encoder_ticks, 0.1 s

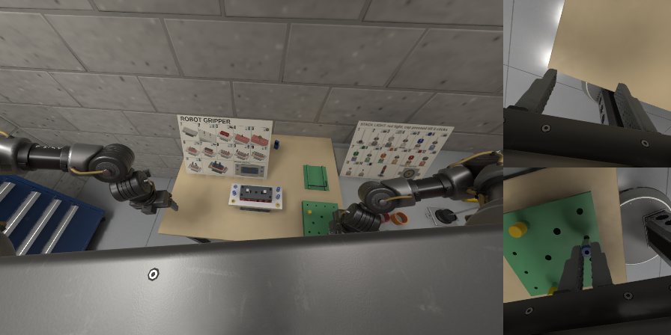R joints 58 57 -121 128 -47 -47 66, 224 -336 72, 0 0 -100, -99 15 0, 11. L joints 82 49 -122 127 -61 -27 -17, 336 316 151, 0 0 -100, 0 -100 0, 76. Torso joints 914. Base. Camera 117 -5 794, 51 -3 -86, -6 -100 0
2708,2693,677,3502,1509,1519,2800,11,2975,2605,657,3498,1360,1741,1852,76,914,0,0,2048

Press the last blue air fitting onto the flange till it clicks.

2798,2633,656,3578,1377,1533,2995,0,2975,2607,657,3495,1361,1743,1848,76,914,0,0,2048
